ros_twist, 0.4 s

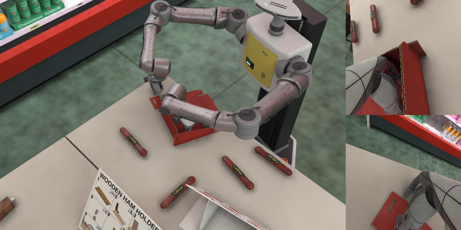R 587 -181 15, 5 34 -94, -13 -93 -34, 28, tips 15 20 122, 17 81 123, 7 47 80, -11 43 71. L 591 45 14, 2 -42 -91, 34 -85 40, 25, tips 15 -20 122, 18 -76 121, 7 -47 80, -11 -44 72. Base. Camera 1236 1049 1512, -33 -55 -76, -86 51 0

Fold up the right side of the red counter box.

right_twist: {linear: {x: 0.007, y: 0.041, z: -0.004}, angular: {x: 0.00, y: 0.00, z: -0.01}}
right_gripper: {position: 0.028}
right_thumb: {thumb_x: 0.000, thumb_y: 0.000, thumb_z: 0.000}
right_index: {index_x: 0.000, index_y: 0.000, index_z: 0.000}
right_middle: {middle_x: 0.000, middle_y: 0.000, middle_z: 0.000}
right_ring: {ring_x: 0.000, ring_y: 0.000, ring_z: 0.000}
left_twist: {linear: {x: 0.000, y: -0.001, z: -0.002}, angular: {x: 0.00, y: 0.00, z: 0.00}}
left_gripper: {position: 0.029}
left_thumb: {thumb_x: 0.000, thumb_y: 0.000, thumb_z: 0.000}
left_index: {index_x: -0.003, index_y: -0.012, index_z: 0.004}
left_middle: {middle_x: 0.000, middle_y: 0.000, middle_z: 0.000}
left_ring: {ring_x: 0.000, ring_y: 0.000, ring_z: 0.000}
cmd_vel: {linear: {x: 0.000, y: 0.000}, angular: {z: -0.002}}
